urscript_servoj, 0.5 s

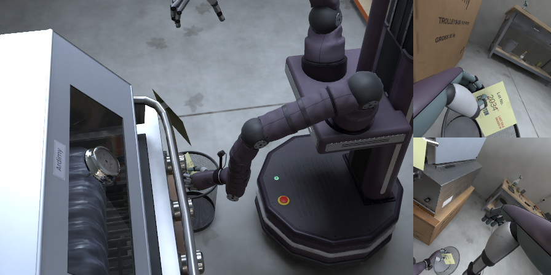R joints -43 10 1 98 -44 63 55, 533 -16 1124, 0 0 -100, 100 0 0, 114, tips 15 -24 137, 21 109 141, 4 109 141, -13 110 136, -28 111 118. L joints 7 104 -11 73 150 57 -113, 578 -68 379, 27 -83 -49, -93 -36 9, 0, tips 19 -53 131, 21 -62 140, 3 -61 139, -13 -81 136, -27 -83 121. Torso joints 383. Camera 725 1385 2099, -10 -68 -73, -99 16 -1
servoj([-0.7501, 0.1743, 0.0253, 1.7041, -0.7699, 1.1003, 0.9620]) # right
rq_move(0) # right
set_thumb([0.015, -0.024, 0.137]) # right
set_index([0.021, 0.109, 0.141]) # right
set_middle([0.004, 0.109, 0.141]) # right
set_ring([-0.013, 0.110, 0.136]) # right
set_little([-0.028, 0.111, 0.118]) # right
servoj([0.1165, 1.8182, -0.1903, 1.2678, 2.6210, 0.9983, -1.9731]) # left
rq_move(255) # left
set_thumb([0.019, -0.053, 0.131]) # left
set_index([0.021, -0.062, 0.140]) # left
set_middle([0.003, -0.061, 0.139]) # left
set_ring([-0.013, -0.081, 0.136]) # left
set_little([-0.027, -0.083, 0.121]) # left
set_torso([0.383])

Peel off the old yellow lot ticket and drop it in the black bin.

servoj([0.1311, 1.8310, -0.1832, 1.2450, 2.6116, 0.9868, -1.9801]) # left
set_thumb([0.020, -0.057, 0.129]) # left
set_index([0.020, -0.057, 0.139]) # left
set_middle([0.003, -0.059, 0.139]) # left
set_ring([-0.012, -0.081, 0.136]) # left
set_little([-0.027, -0.082, 0.121]) # left
